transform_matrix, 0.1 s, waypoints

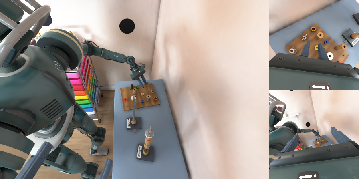R 318 -230 1358, 13 99 -7, 99 -13 0, 110. L 426 427 826, 55 -43 -72, -61 -79 0, 27. Camera 427 -281 1626, -7 63 -77, 99 11 0
right matrix: 0.009 0.991 0.135 0.318 0.069 -0.135 0.988 -0.230 0.998 0.001 -0.070 1.358; gripper: 0.110
left matrix: 0.567 -0.612 0.551 0.426 -0.436 -0.791 -0.429 0.427 0.698 0.003 -0.716 0.826; gripper: 0.027

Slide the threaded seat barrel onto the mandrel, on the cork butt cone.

right matrix: 0.009 0.991 0.134 0.318 0.069 -0.135 0.988 -0.229 0.998 0.000 -0.070 1.358
left matrix: 0.642 -0.455 0.617 0.449 -0.326 -0.891 -0.317 0.490 0.694 0.002 -0.720 0.816
